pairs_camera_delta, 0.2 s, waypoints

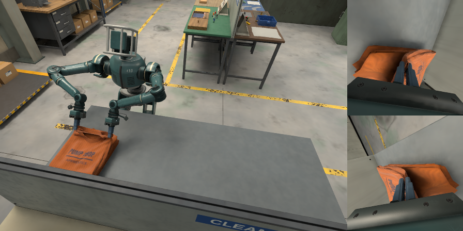R -663 87 1286, -17 98 5, 16 -3 99, 5. L -419 134 1248, -19 98 6, -17 3 -98, 7. Base. Camera 1906, 3 -72 -70

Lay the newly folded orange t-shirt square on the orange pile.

R: position x=+1 y=-3 z=+5 rotation rx=+0.1 ry=+0.0 rz=+0.0 grip=-5 | L: position x=+1 y=-2 z=+6 rotation rx=+0.1 ry=+0.0 rz=+0.0 grip=-1 | base forward=+0 left=+0 turn_left=+0.0
